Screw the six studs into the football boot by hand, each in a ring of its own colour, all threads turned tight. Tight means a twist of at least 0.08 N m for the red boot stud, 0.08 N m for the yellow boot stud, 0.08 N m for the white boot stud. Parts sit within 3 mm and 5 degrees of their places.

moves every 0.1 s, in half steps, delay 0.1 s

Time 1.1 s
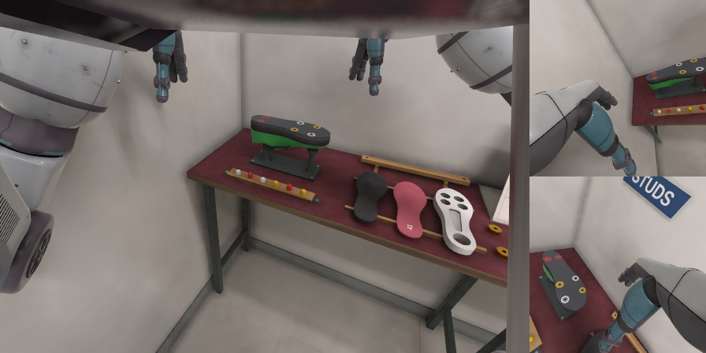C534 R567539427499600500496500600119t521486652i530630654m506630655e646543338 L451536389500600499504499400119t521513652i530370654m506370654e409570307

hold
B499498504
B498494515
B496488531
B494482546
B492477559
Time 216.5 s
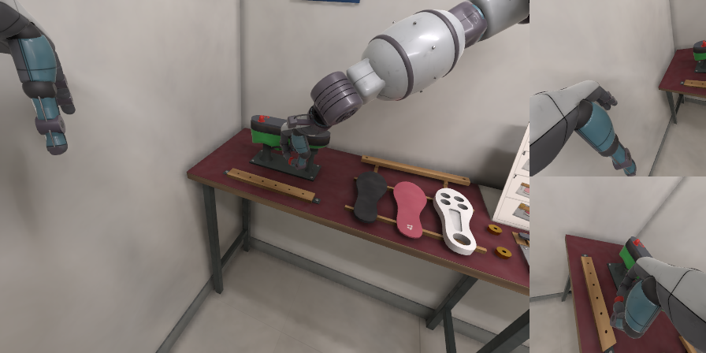C534 R522591407501600500455501589003t524541633i527573635m509555579e636483399 L426536336501600500551499414119t521513652i530370654m506370654e429570244

R476428556496430502500e523424488
R474440562497438500500e494420495
R478460554499450502500e479430500
R481474547499462502500
R486486538497468500500
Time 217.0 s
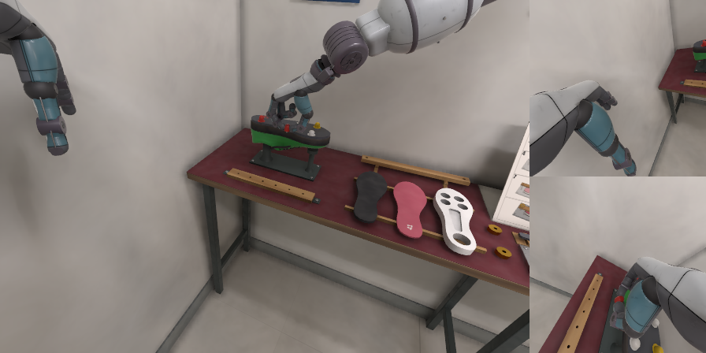C534 R517573420501600500413501549003t524541633i527573635m509555579e641463396 L426536336500600500551499414119t521513652i530370654m506370654e429570243

R485484540499470502500
R484484541500472500500e476488506
R484488541500470500500e494530508
R484492544500466500500e505566510
R484492547499464502500e502578510
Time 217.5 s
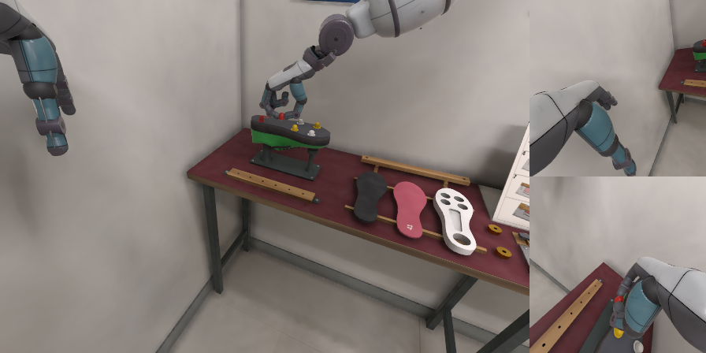C534 R513569430501600500403501524003t524541633i527573635m509555579e634458398 L426537336501600499551499414119t521513652i530370654m506370654e429570243

R486498548499462502500e488574514
R483496548499462502500
R476498556500456500500
R471502572500446500500
R467510579500440500500e393560522
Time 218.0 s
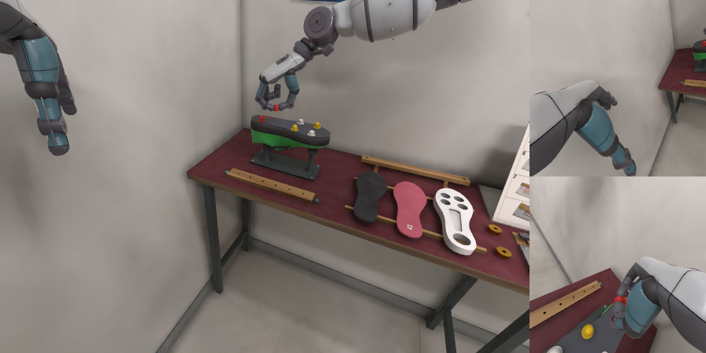C534 R509567443501600500401501490003t524541633i527573635m509555579e629475402 L426536336500600499551499414119t521513652i530370654m506370654e428570244

R469516574500444500500e382550519
R474516562502452501500e386538511
R483528545501470498500
R487532534501486498500
R495524519
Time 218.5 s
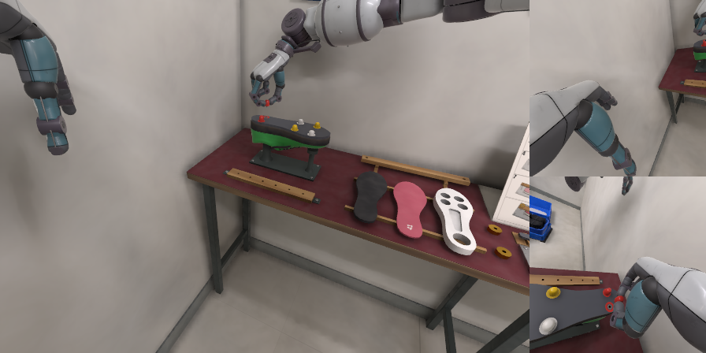C534 R502572460499600499414499449003t524541633i527573635m509555579e602488406 L426536336500600499551499414119t521513652i530370654m506370654e429570244

R499510507
hold
hold
hold
hold
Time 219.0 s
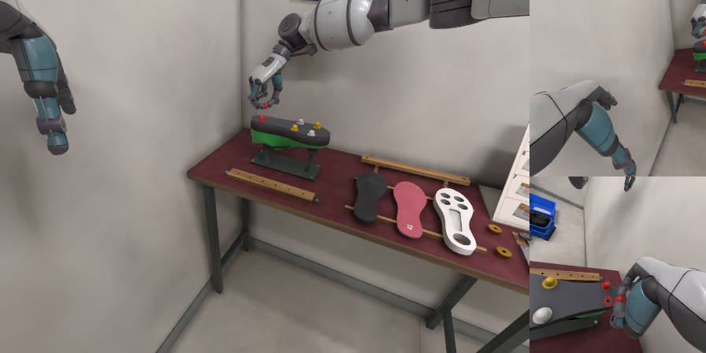C534 R501574462500600500415500447003t524541633i527573635m509555579e598490405 L426536336500600499551499414119t521513652i530370654m506370654e429570243

hold
hold
R503508490
R505516481
R505522481
R502518491
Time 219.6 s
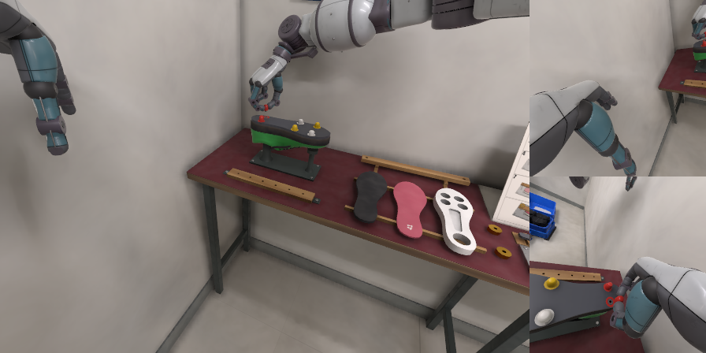C534 R502576460500600500415500447003t524541633i527573635m509555579e600491405 L426536336501600499551499414119t521513652i530370654m506370654e429570243

R501512496
Rt501504499i501495497m500501500
hold
hold
hold
